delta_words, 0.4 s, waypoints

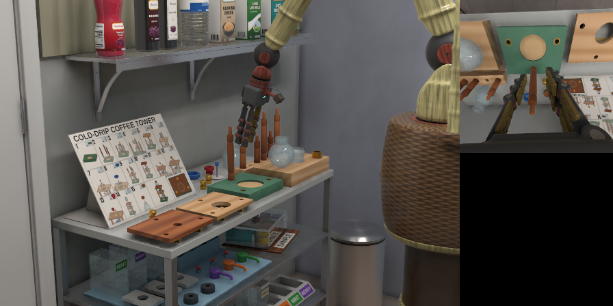R 53 471 2134, -21 97 15, -55 1 -83, 40. Base. Camera 657, 0 24 97, 100 0 0

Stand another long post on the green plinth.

R right 30 up 30 away 29 tipnear 1 cw 1 B499499500
